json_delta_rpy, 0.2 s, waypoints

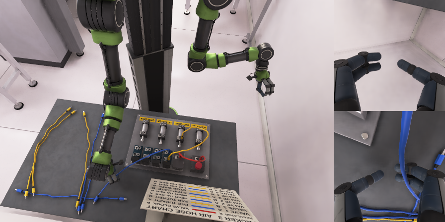R 407 -410 18, 18 12 -98, 98 -7 17, 21, tips 0 -19 130, 12 18 131, -12 18 130. L 384 479 244, 87 -17 -47, -44 21 -88, 31, tips 0 24 129, 12 -24 130, -12 -24 130. Base. Camera 711 -266 1073, -46 22 -86, 39 92 2

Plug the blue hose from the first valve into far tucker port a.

{"right": {"position": {"x": -0.1, "y": 0.0, "z": 2.2}, "rotation": {"roll": 0.3, "pitch": -0.3, "yaw": 0.0}, "grip": 0.31, "thumb": {"thumb_x": 0.0, "thumb_y": -12.0, "thumb_z": 0.0}, "index": {"index_x": 0.0, "index_y": 12.0, "index_z": 0.0}, "middle": {"middle_x": 0.0, "middle_y": 12.0, "middle_z": 0.0}}, "left": {"position": {"x": 0.0, "y": -0.9, "z": 0.4}, "rotation": {"roll": 0.0, "pitch": 0.3, "yaw": 0.0}, "grip": 0.25, "thumb": {"thumb_x": 0.0, "thumb_y": 0.1, "thumb_z": 0.2}, "index": {"index_x": 0.0, "index_y": -0.3, "index_z": 0.1}, "middle": {"middle_x": 0.0, "middle_y": -0.3, "middle_z": 0.1}}, "base": {"forward": 0.3, "left": -0.2, "turn_left": 0.0}}
